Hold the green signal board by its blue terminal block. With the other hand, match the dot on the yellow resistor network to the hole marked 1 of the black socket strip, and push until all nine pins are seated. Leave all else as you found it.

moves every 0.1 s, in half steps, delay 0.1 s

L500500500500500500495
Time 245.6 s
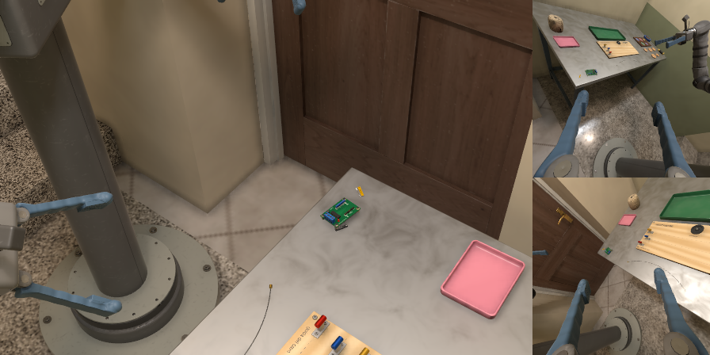C546 R443669381571560537513541410124e344676401 L488664510491553415405470491124e453690606

R507504507500500502500 L505504497497498504500
R518510517499498504495 L509512493495494507487
R539522535496494510500 L516524488490488515500
R558536554496492514490 L523532485487482518476
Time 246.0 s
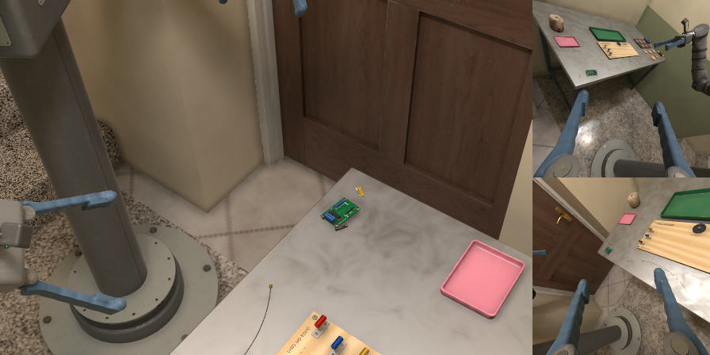C546 R444670382570561538513541410123e345677401 L489665509491551414406467490119e453691605

R578548573495490519500 L529542480482478525500
R592556585495488521495 L536550477479474529487
R601560591492488523500e572474469 L541558474474470534500e424564445
R603562593492486525495e584468469 L547562471472466538486e417562434
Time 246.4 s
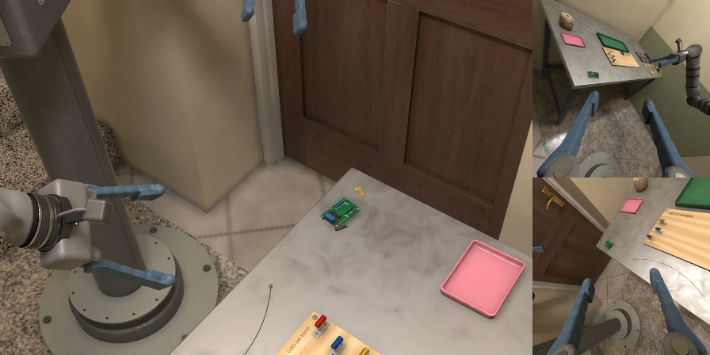C546 R458678395559570540514540409109e351674398 L495672506496540408414452483087e445699601

R603560593492486525500e594464470 L547564471471464540500e412556427
R601560593494488523500e605464476 L549566471471464540500e414546426
R599558589494488523495e617476488 L549566471474464538487e419536424
R596554586495488521500e629492504 L547564473474466536500e426526428
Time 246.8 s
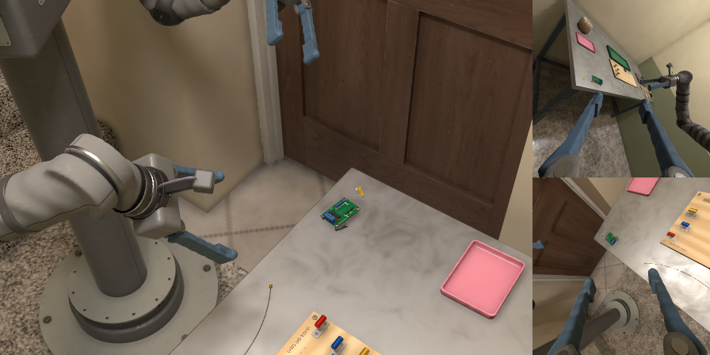C546 R476689412544580541516538409100e367668393 L503684501508524403433430477068e431709589

R586544574493490519500e623504515 L540556476477470533500e441518450
R557526549 L527536486484480522500e469512493
R529512525497498506500 Le497508534
R507502507 L502502498e513502559
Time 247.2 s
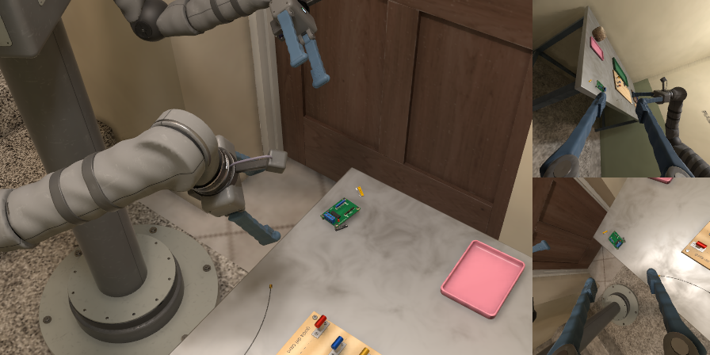C546 R489696423533586540517537408099e387667394 L509692497519514403450416478060e421713580

R511504508500498502494 L503504496498496502487e515502559
R541520535498494510500 L518524489490486515500e492506523
R577534565495490519489 L535548481479474529473
R602544587492486525500 L547564473472468538500
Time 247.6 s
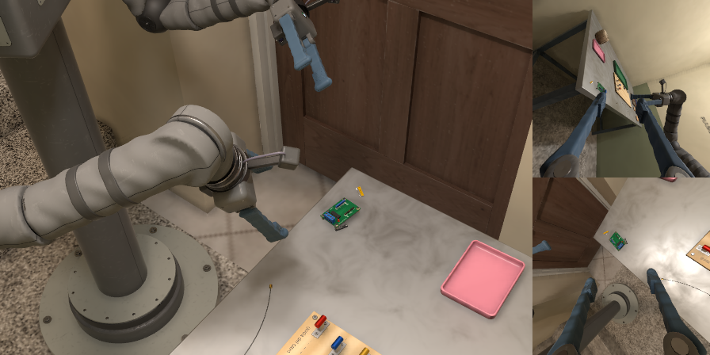C546 R492698426529587540517537409099e392667395 L511694496524512404455413478055e423713588

R602540587492486525500 L546564475474468536500e453508438
R570526560493490517500 L531544483482476525500e477506480
R534512530 Le500504524
L504506499e516502553
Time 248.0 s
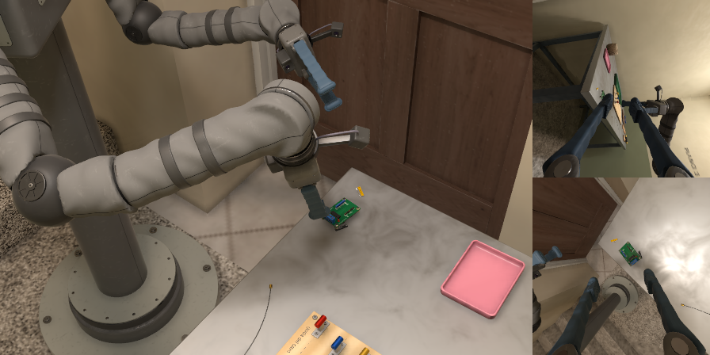C546 R508704440513591539519536409088e417666406 L518704493538504407476404486033e416715580

R507502505498500502494 L504504499498496502489e524498556
R537516532496494510500 L515522492492490513500e508500526
R573530562495490519490 L528540486484480524481e489502480
R593540579494486525500 L535550481479476529500
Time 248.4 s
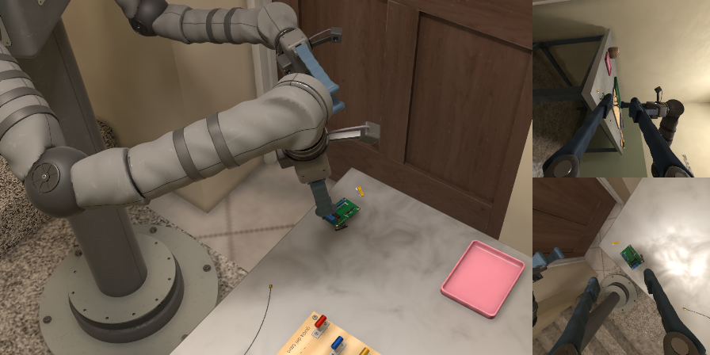C546 R511706443509592537520535409088e422665409 L520706492542503409481403488033e419715588

R591536577492488523488 L533546483480476527477
R572526560493490517500 L527538486484480522500
R552518543494494511500 L520530489489484517500e489498470
R529510521495496505500 L513520492494490511500e496498485
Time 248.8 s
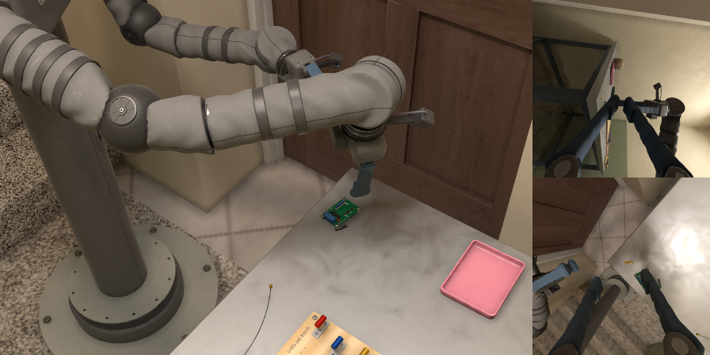C546 R526712456494593535522535409076e445656430 L525714489553500415497400498010e415715579

hold
R504502501
hold
hold
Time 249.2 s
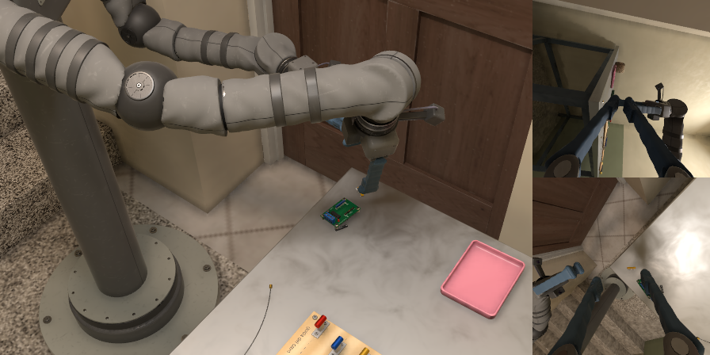C546 R528713457492594533522534409076e450652438 L527715488556500417500400500010e414715577

R499512504
R497526508
R496542515
R495550519
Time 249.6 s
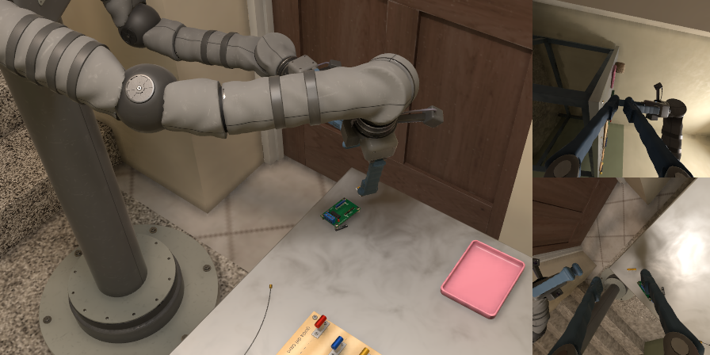C546 R528715458492594533522534409076e450653438 L526715488556500417500400500010e414715577

R495546517
R496536512
R499526504500500500500
R500520502
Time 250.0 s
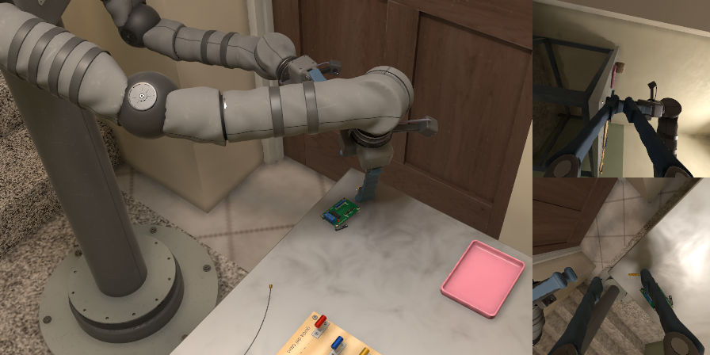C546 R527722461492594533522534409076e449658439 L526715488556500417500400500010e414715577

R500512502
hold
hold
R499506506502500500500 L503512496
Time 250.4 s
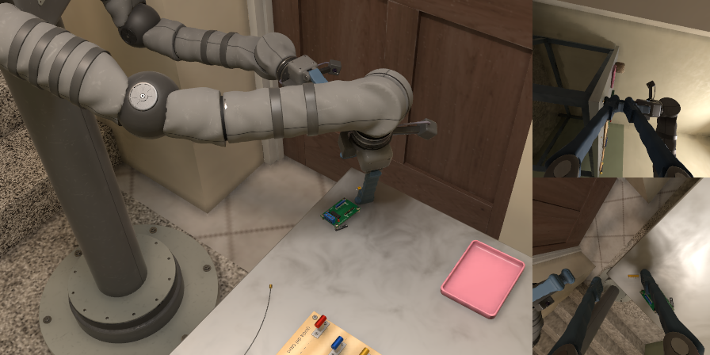C546 R527724461492594533522533408076e449658440 L526715488556500417500400500010e414715577

R498504510502504500500 L507524491e510496500
R498502514504512501500 L510538485e518494499
R499502516506520501500 L513544482e521490493
R502500512508528501500 L516544478500498500500e524488490
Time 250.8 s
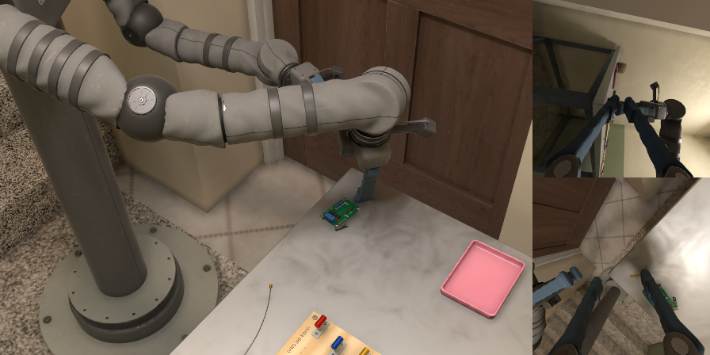C546 R527724462493594533519533408076e448659439 L528720487556500417500400500010e416714577

R502500511508532501500 L516538474e528486486
R504500513510534502500 L520530475e532484489
R504500513510534500500 L518522473e534482487
R504502511510534500500 L521514471e535480483
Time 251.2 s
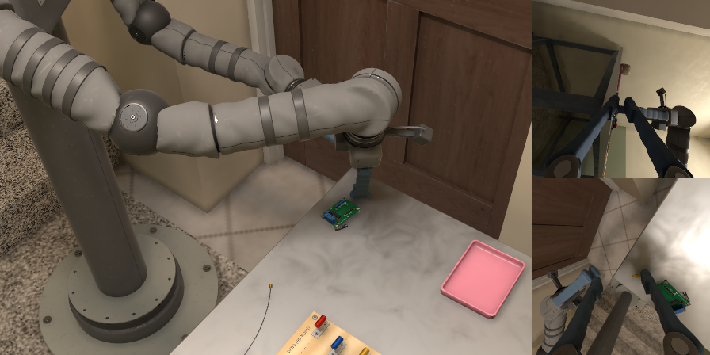C546 R528723464499593537504537407076e445663436 L530725483556500417500400500010e421712575

R504502511510534500500 L521510471e533478481
R504502513510534500500 L521506471e532478479
R506502513510536500500e473526482 L520506473e530476476
R506502511510536500500e473522478 L520506475e530476476
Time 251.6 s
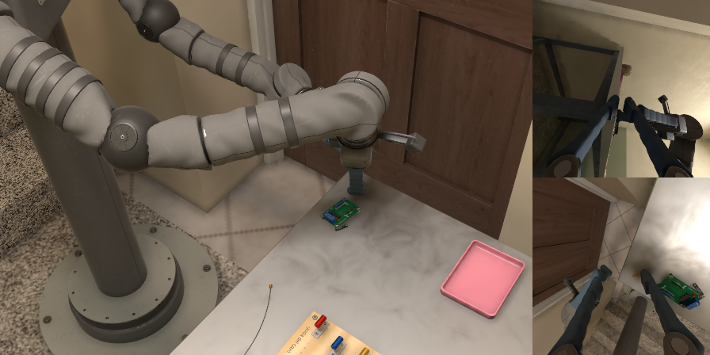C546 R529722466508591541483542411076e441669433 L534727477556500417500400500010e426708572

R506502511511534498500 L518504476e528478478
R506502513511534498500 L513502484
R506502513509534497500
R506502511509532497500
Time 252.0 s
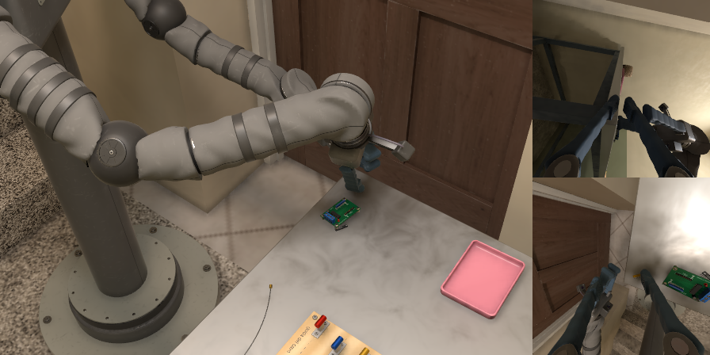C546 R530722467518589542465546418076e436673430 L537728474556500417500400500010e431704568

R506504513509528497500
R505504509509518497500
hold
hold
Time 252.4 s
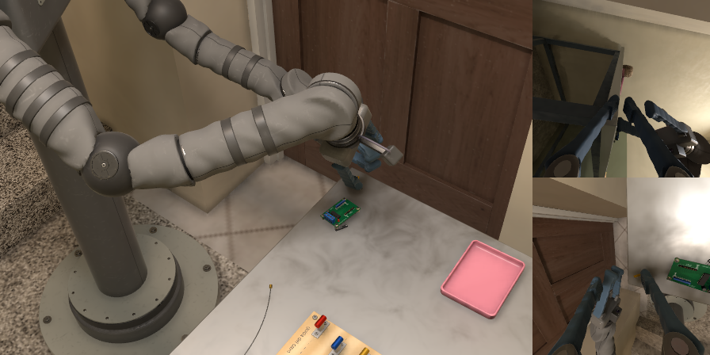C546 R531722468526587542454549426076e433677429 L537728474556500417500400500010e431704568

hold
L500500500
hold
R499506508
R496506512
R496506515
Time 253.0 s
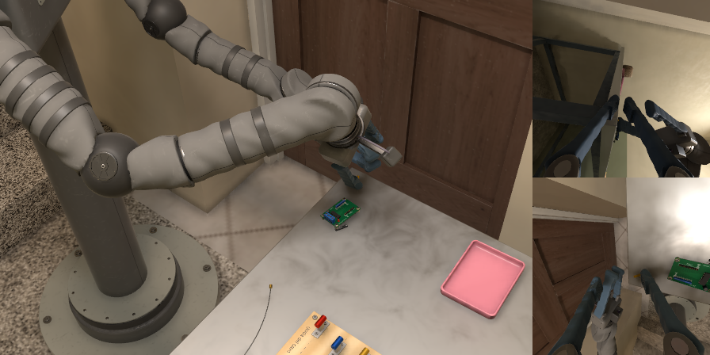C546 R531722468526587542454550426076e432678429 L537728474556500417500400500010e431704568

R494506515
R494506515
R494506513502500500500
hold
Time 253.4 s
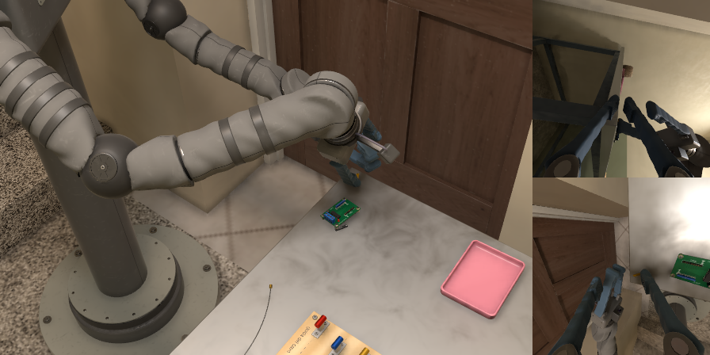C546 R530722470526587542454549426076e432678429 L537728474556500417500400500010e431704568

R497506508
hold
hold
hold
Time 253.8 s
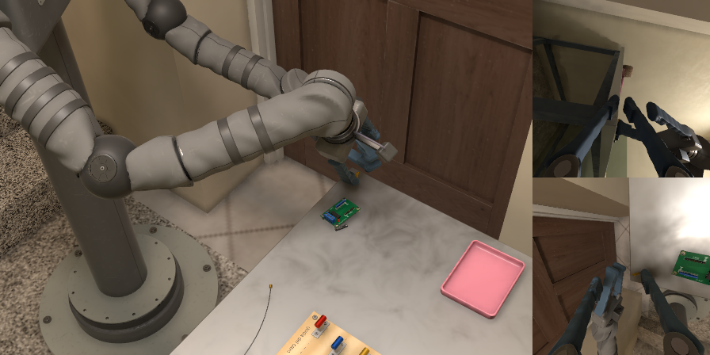C546 R530722471526587542454549426076e432679429 L537728474556500417500400500010e431704568

hold
hold
Le508500511
Le515498523
Le522498530
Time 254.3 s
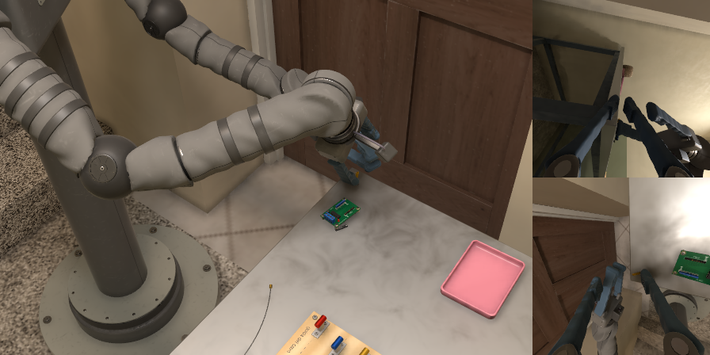C546 R530722471526587542454550426076e432679430 L537728474556500417500400500010e432704568

Le522496530
Le522494528
Le522492526
Le521492523
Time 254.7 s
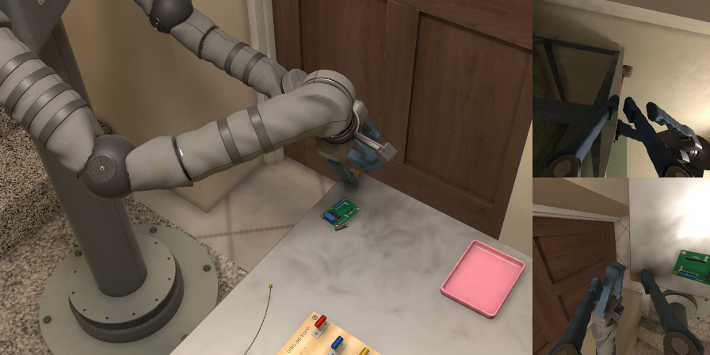C546 R530722471526587542454550426076e432679430 L537728473556500417500400500010e435703573

Le521492522
R500502500 L498500500500496500500
R499500496502498500500 L494500501500492500500
R497498493502488500500 L488502500500488500500
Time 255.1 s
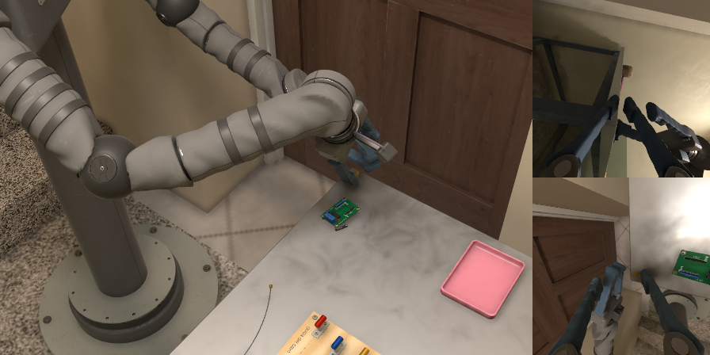C546 R530722471526587542454550426076e432679430 L537728474557500418500400500010e438702577

R497498493500476500500 L488500500500484500500
R499500494500470500500 L486500498500484500500
R501502496500470500500 L486500500500482500500
R502502500500478500500 L488500498500486500500
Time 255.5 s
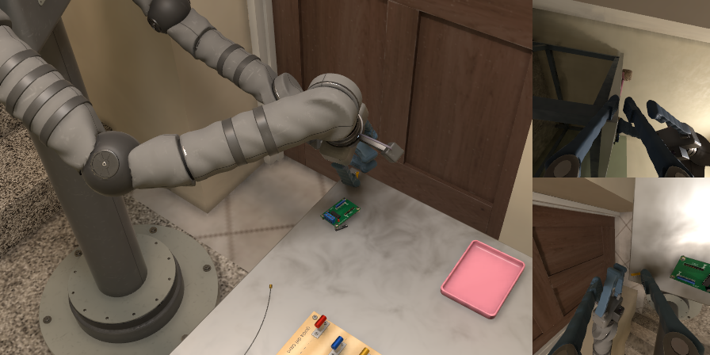C546 R529722470521587545462550422076e433676429 L535728474563500423500400500010e432706576

R503504505 L490500496
R505504509 L493500495
R504504513 L493500495
R504504515 L493500493500498500500
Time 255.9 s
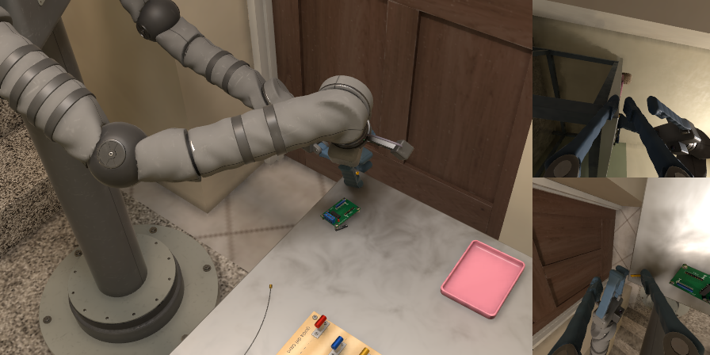C546 R530722470517587546470549418076e436673430 L533728473568500427500400500010e426708573

R504504515 L495500493
R504504511
hold
hold
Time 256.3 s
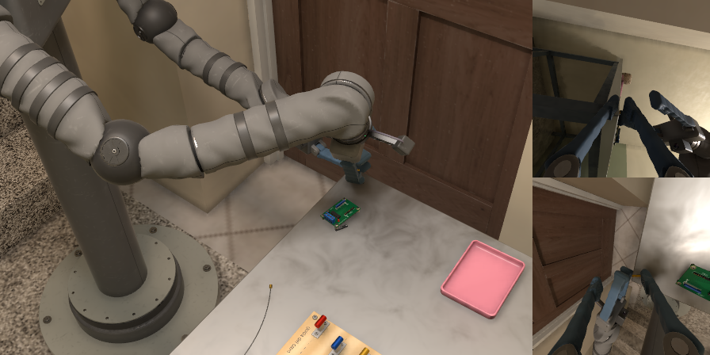C546 R530722472517587546470549418076e437673431 L533728472569500427500400500010e425709572

R500504502
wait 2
R501504504 L498500498
R501504506 L500500500
R502504511
R502504511
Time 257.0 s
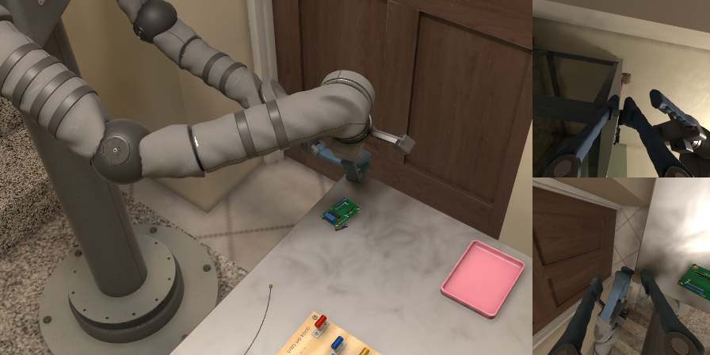C546 R530722473517587546470549418076e437673432 L533728472569501427500400500010e425709572

R502504512
R502504511
hold
R501504506
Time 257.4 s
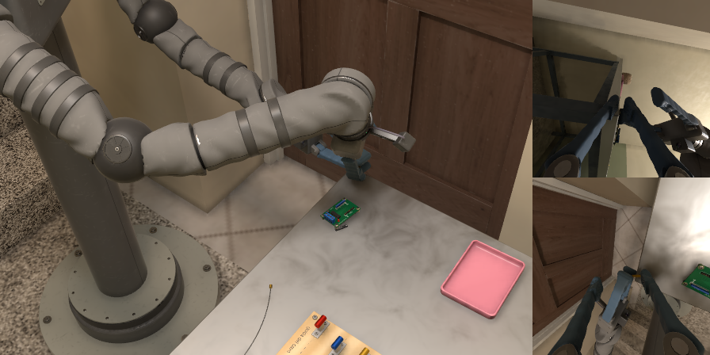C546 R531722475517587546470549418076e438673433 L533728472569500427500400500010e425709572

hold
hold
hold
L500500500500500500490
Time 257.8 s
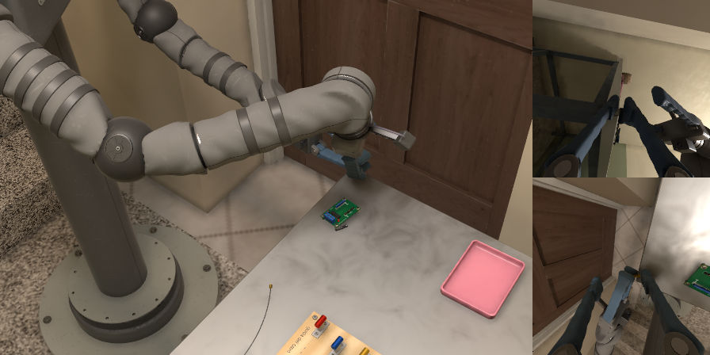C546 R531722475517587546470549418076e438673433 L533728472569500427500400500010e425709572

hold
hold
hold
hold
hold
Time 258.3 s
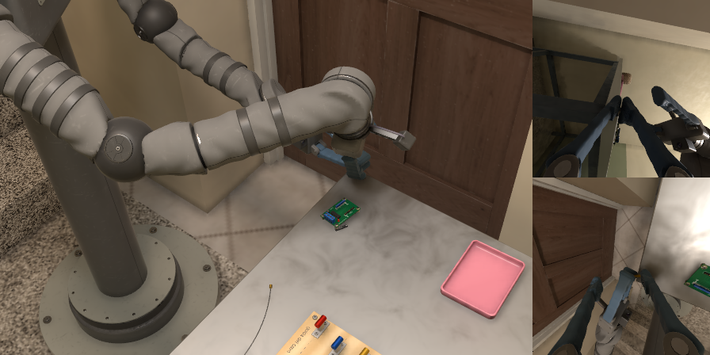C546 R531722475517587546470549418076e438673433 L533728472569500427500400500001e425709572

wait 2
R497492491
R493480479
R489458456
R483444441501498496496 L500498500
R480444432496488489500 L502488502
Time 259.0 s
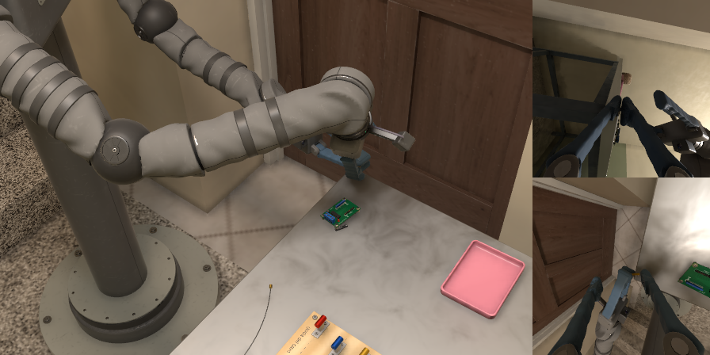C546 R530719472517587547470550418076e437672430 L532728472569500427500400500001e425709572

R474456433491478482490e466486448 L503474505
R474468443488470476500 L503460509
R474480449485464469488 L500452514
R472488449480454460500 L492444523
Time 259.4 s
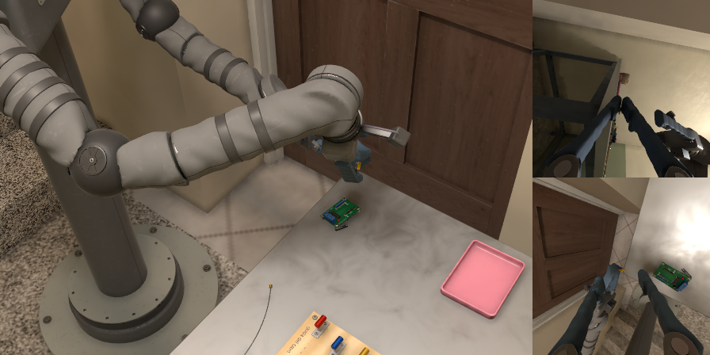C546 R526711461520587545483548414066e432669421 L533725473569501427500400500001e426709575

R467496442475444452491 L485442532
R463508438472438445500 L478440539
R462518433471436443491 L474442538
R461526437472436445500 L476450535e505502561
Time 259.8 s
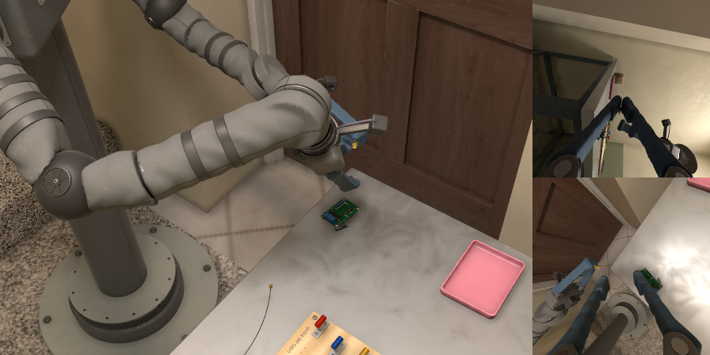C546 R521710451531586541523535409048e420670411 L531715478569501428501400499001e430710587

R465532442474440449497 L482462527e501502543
R471530453480452458500 L487476516e498502524
R479524466485466469500 Le498500512
R489514482493482483500
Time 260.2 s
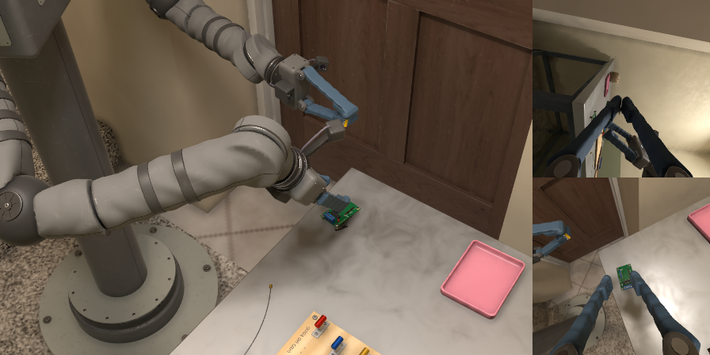C546 R515714441543581541561508421036e405673403 L527707483569501427501400499001e431709596

hold
hold
R500500498500500500500
hold
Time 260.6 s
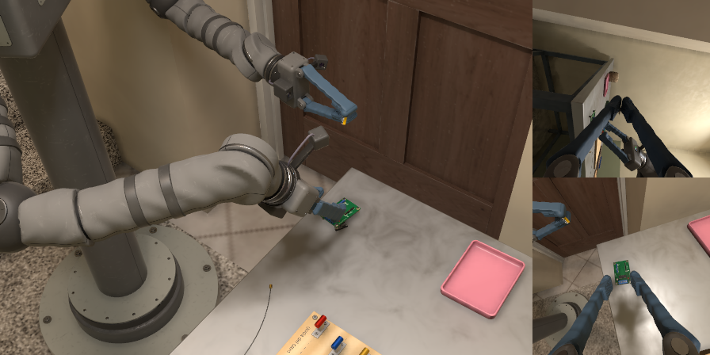C546 R513716438546579542567500426036e401673402 L527707483569500427500400500001e430710596

R502502500
R505510505
R509522507500500500497
R511530510
R511534508
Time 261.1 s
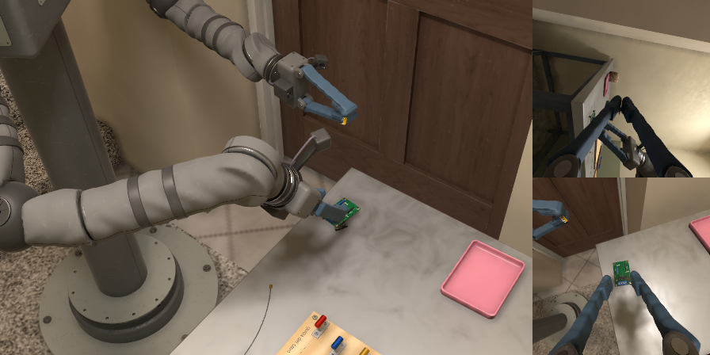C546 R514718439546579542567500426036e402674402 L527707483569500427500400500001e430710596

R507530505500502500500e506520515
R504524503
R500514500
hold
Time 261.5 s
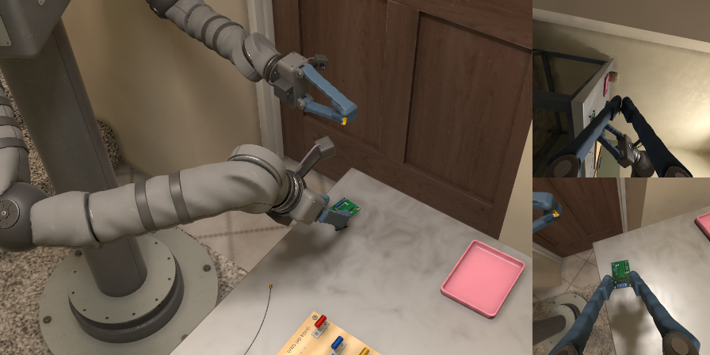C546 R515723440546579541567500426033e403677405 L527707483569500427500400500001e430710596

R500502500
hold
R500502500500500500467
hold
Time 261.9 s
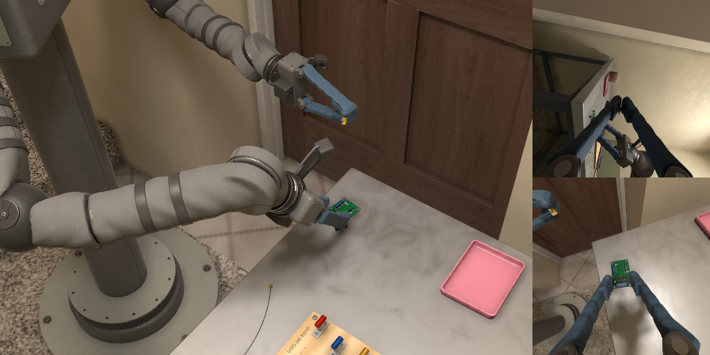C546 R516724440546579541567500426033e403677405 L527707483569500427500400500001e430710596

hold
hold
hold
hold
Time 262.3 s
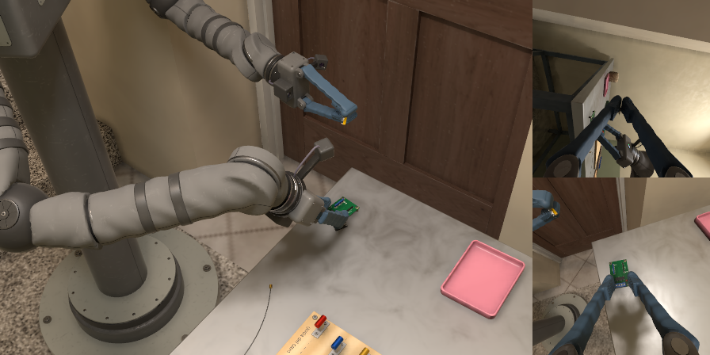C546 R515723440546579541567500426019e403677405 L527707483569500427500400500001e430710596

hold
hold
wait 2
R500490500
R502478502500504502500
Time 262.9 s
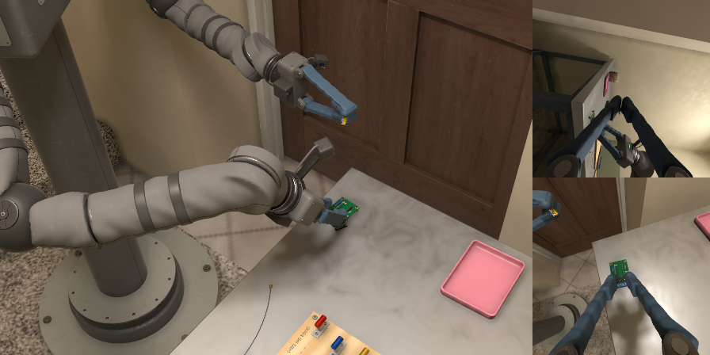C546 R515723440546579541567500426019e402677405 L527707483569500427500400500001e430710596

R503472507500518500500
R504474513500536500500
R505484519500554500500
R507486521500568500500
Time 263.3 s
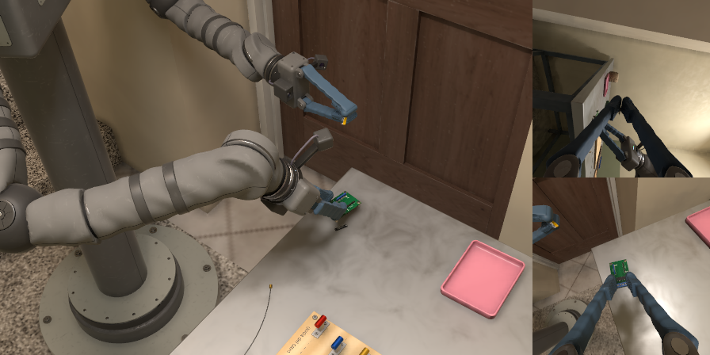C546 R516719441551579535556500417019e402677404 L527707483569500427500400500001e430710596

R508490526500574500500e502536527
R510492524500574498500e518526527
R510494524500564498500e528498513
R511496518500550498500e541446482
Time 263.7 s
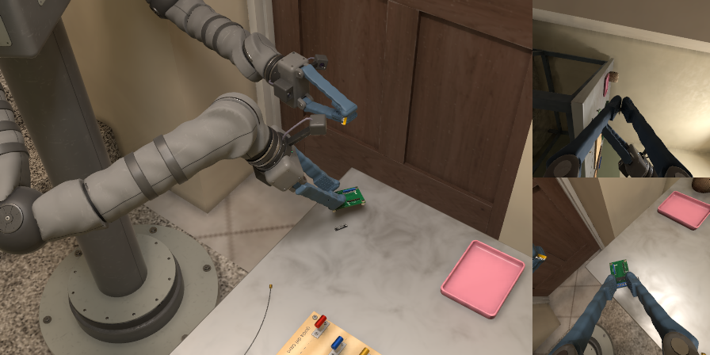C546 R517718445560579511517500401019e401682407 L527707483569500427500400500001e430710596

R508498515500540500500e553400462
R504500513500536500500e563370459
R502502511502536502500e571360471
R503506509502536502500e577364490
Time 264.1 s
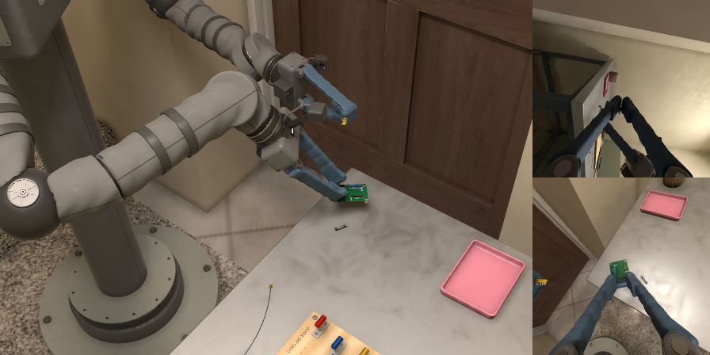C546 R519717449562578495492499400019e410669403 L527707483569500427500400500001e430710596

R503508507502536502500e580378508
R503506507502536502500e577398524
R505506509500542502500e582416543
R508508511500554502500e591434563
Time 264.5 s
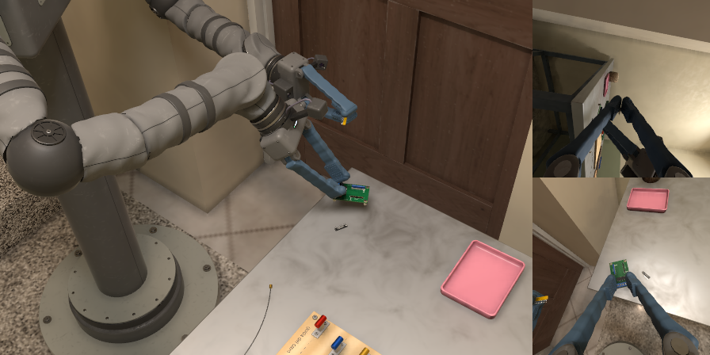C546 R520718450560578482471501404019e423647403 L527707483569500427500400500001e430710596

R510512514500554502500e586458570
R508518513500544502500e567482563
R505522509500526502500e542498543
R501524504500512500500e521506523
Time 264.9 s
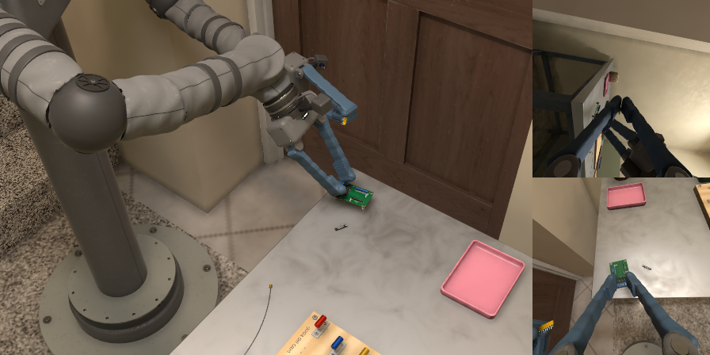C546 R521720452552579467447500415019e437639414 L527707483569500427500400500001e430710596

R500520502
hold
R500504502500500500510
R500500500e505492505
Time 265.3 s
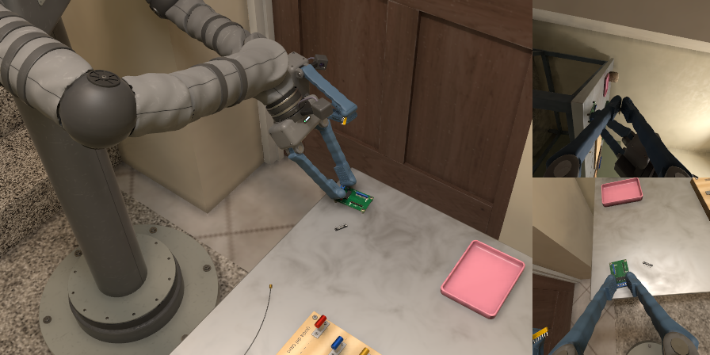C546 R521723453550579464442500419019e439640417 L527707483569500427500400500001e430710596

Re505488505
hold
hold
hold
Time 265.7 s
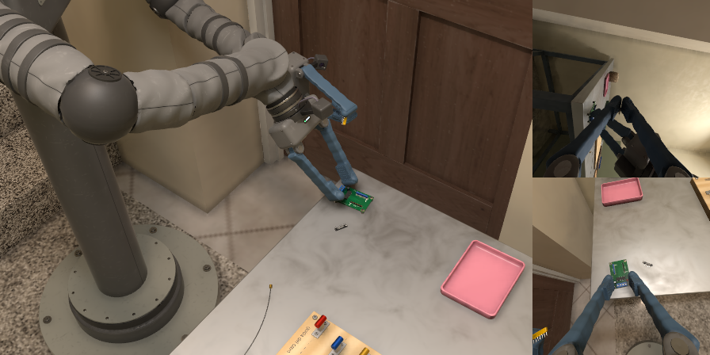C546 R521723453550579464442500419029e440638417 L527707483569500427500400500001e430710596

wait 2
R500482500e504478501
R500464498500500502497e504458501 L500500498500500498500
R500442490503504507500e501444496 L497496493505500493500
R496436477506510515495 L494492485513500484500
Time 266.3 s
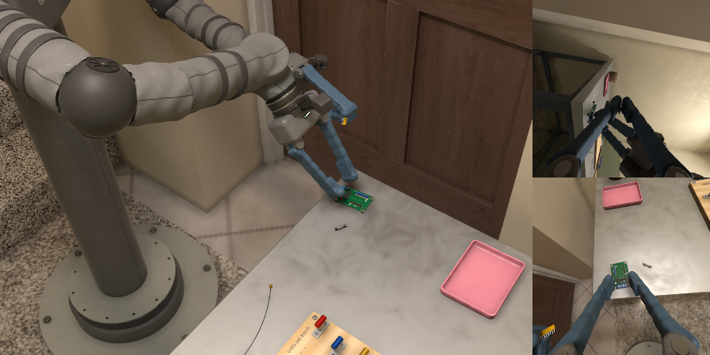C546 R521721453550579464442500419029e440635417 L527707483569500427500400500001e430710596

R494448461508518524500 L489486470525500470500
R491464452513522532494 L484482457535500459500
R487474451522526540500 L482478449545500448500
R481472456533524546497 L478476446547500445500
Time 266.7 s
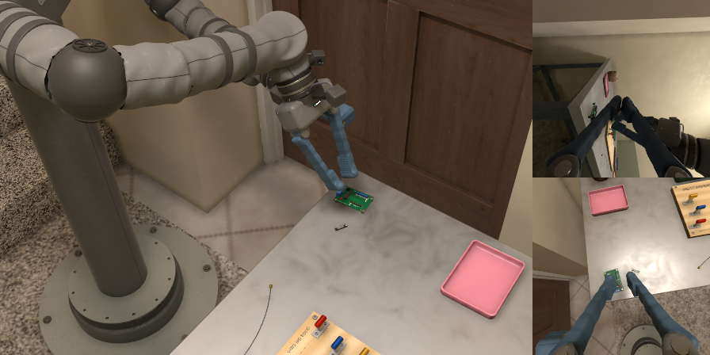C546 R520711446534587465434495425022e439627416 L525705478568499427481403484001e431709593

R478466470545520548500 L476472446548500441500
R478456484556516545500 L474472445548500441500
R482446501564510541500 L474468447546500438500
R486438514568506533496 L472466449546498438500
